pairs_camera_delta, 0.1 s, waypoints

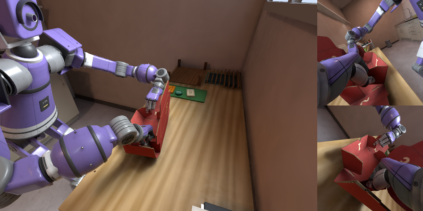R -44 173 623, 30 80 52, 20 -58 79, 0, tips 15 43 124, 16 55 125, 6 46 63, -10 43 55. L -58 32 800, -20 93 30, 27 -24 93, 0, tips 16 -39 124, 17 -51 125, 6 -44 68, -10 -41 61. Base. Camera 1372, -2 -81 -59

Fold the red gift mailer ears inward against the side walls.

R: position x=+1 y=+4 z=+1 rotation rx=+0.0 ry=-0.5 rz=+0.8 thumb thumb_x=+5 thumb_y=+28 thumb_z=-14 index index_x=+6 index_y=-28 index_z=-15 middle middle_x=+0 middle_y=-1 middle_z=+0 ring ring_x=+0 ring_y=-1 ring_z=+1 | L: position x=+16 y=+11 z=+5 rotation rx=+0.9 ry=+1.4 rz=-3.5 thumb thumb_x=+3 thumb_y=-31 thumb_z=-15 index index_x=+6 index_y=+26 index_z=-14 middle middle_x=+0 middle_y=+0 middle_z=-4 ring ring_x=+0 ring_y=-1 ring_z=-3 | base forward=+0 left=+0 turn_left=+0.1
